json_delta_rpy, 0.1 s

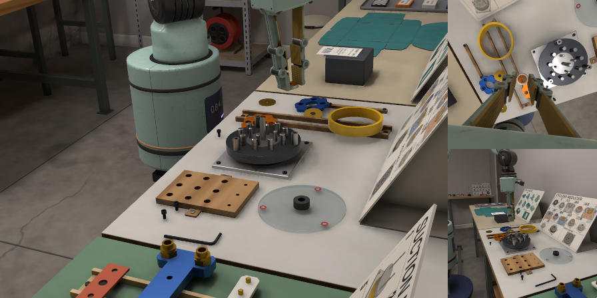R 513 -371 958, 6 4 -100, -51 -86 -7, 30. Base. Camera 934 -1604 1413, -39 81 -43, 91 41 -6

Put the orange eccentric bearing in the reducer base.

{"arm": {"position": {"x": -1.8, "y": -15.6, "z": 0.3}, "rotation": {"roll": 0.3, "pitch": 0.5, "yaw": -8.4}, "grip": 0.00}}
